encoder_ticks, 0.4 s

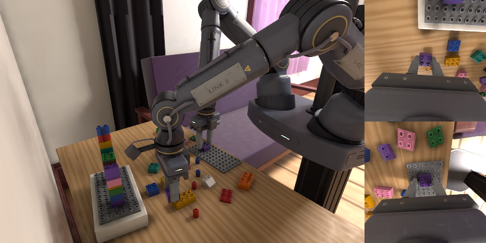R joints -6 51 11 110 -52 37 -49, 419 -87 34, 1 0 -100, -94 -33 -1, 41. L joints -4 63 0 62 -24 59 21, 618 152 67, 0 0 -100, 5 -100 0, 31. Torso joints 487. Base. Camera 721 558 455, -29 -86 -42, -95 32 -1
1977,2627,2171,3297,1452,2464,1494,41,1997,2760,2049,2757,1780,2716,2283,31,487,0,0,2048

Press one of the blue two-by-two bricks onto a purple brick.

2002,2604,2203,3203,1535,2559,1465,41,1949,2653,2123,3034,1671,2621,2138,0,487,0,0,2048
